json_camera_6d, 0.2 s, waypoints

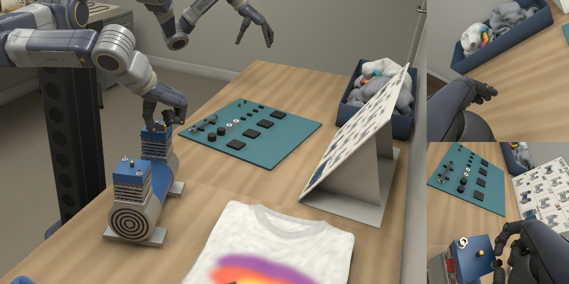R -108 -25 957, -5 87 49, 81 -25 53, 4, tips 13 33 106, 24 61 108, 7 44 70, -10 41 62, -22 40 56. L 149 -369 1606, -5 87 49, -99 -11 11, 96, tips 15 12 123, 21 -106 124, 4 -106 125, -13 -107 122, -28 -104 102. Base. Camera 1425, 5 -87 -49
{"right": {"position": [-0.108, -0.025, 0.957], "rotation": [-0.585, -0.424, 0.692, 0.810, -0.253, 0.529], "gripper": 0.004, "thumb": [0.013, 0.033, 0.106], "index": [0.024, 0.061, 0.108], "middle": [0.007, 0.044, 0.070], "ring": [-0.010, 0.041, 0.062], "little": [-0.022, 0.040, 0.056]}, "left": {"position": [0.149, -0.369, 1.606], "rotation": [-0.153, 0.474, -0.867, -0.987, -0.114, 0.112], "gripper": 0.096, "thumb": [0.015, 0.012, 0.123], "index": [0.021, -0.106, 0.124], "middle": [0.004, -0.106, 0.125], "ring": [-0.013, -0.107, 0.122], "little": [-0.028, -0.104, 0.102]}, "base": [0.000, 0.000, 0.000]}

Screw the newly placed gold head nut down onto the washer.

{"right": {"position": [-0.108, -0.025, 0.957], "rotation": [-0.584, -0.424, 0.692, 0.810, -0.253, 0.529], "gripper": 0.000, "thumb": [0.008, 0.037, 0.106], "index": [0.027, 0.056, 0.107], "middle": [0.007, 0.044, 0.069], "ring": [-0.010, 0.041, 0.062], "little": [-0.021, 0.040, 0.056]}, "left": {"position": [0.149, -0.369, 1.606], "rotation": [-0.153, 0.473, -0.867, -0.987, -0.114, 0.112], "gripper": 0.096, "thumb": [0.015, 0.012, 0.123], "index": [0.021, -0.106, 0.124], "middle": [0.004, -0.106, 0.125], "ring": [-0.013, -0.107, 0.122], "little": [-0.028, -0.104, 0.102]}, "base": [0.000, 0.000, 0.000]}
